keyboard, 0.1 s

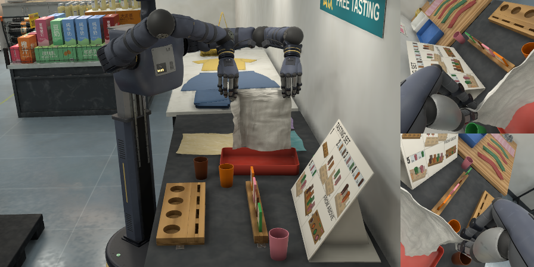R 104 483 1712, 1 100 0, 7 0 -100, 0, tips 14 40 125, 22 49 125, 4 49 127, -12 47 121, -28 49 109. L 296 483 1695, 0 100 0, 25 0 97, 0, tips 14 -37 125, 20 -49 125, 4 -46 125, -13 -47 121, -27 -49 109. Base. Camera 785, -1 35 94, 100 4 0

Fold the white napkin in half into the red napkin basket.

R> d1 f1 w6 L> f1 w6
